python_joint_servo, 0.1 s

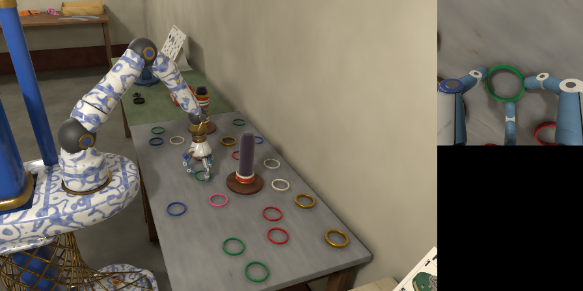R joints -31 47 -15 106 2 30 -76, 488 106 5, 1 -17 -98, -8 98 -17, 63, tips 0 -53 148, 29 17 133, -28 16 133. Torso joints 557. Base. Camera 168 -989 837, 29 80 -52, 95 -33 2
arm.servo_j([-0.540, 0.829, -0.255, 1.853, 0.039, 0.528, -1.328])
arm.gripper.move(0.063)
arm.move_thumb(0.000, -0.053, 0.148)
arm.move_index(0.029, 0.017, 0.133)
arm.move_middle(-0.028, 0.016, 0.133)
torso.move(0.557)
base.move(0.000, 0.000, 0.000)

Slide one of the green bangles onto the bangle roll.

arm.servo_j([-0.539, 0.832, -0.254, 1.851, 0.040, 0.527, -1.328])
arm.gripper.move(0.048)
arm.move_thumb(0.000, -0.038, 0.147)
arm.move_index(0.028, 0.016, 0.132)
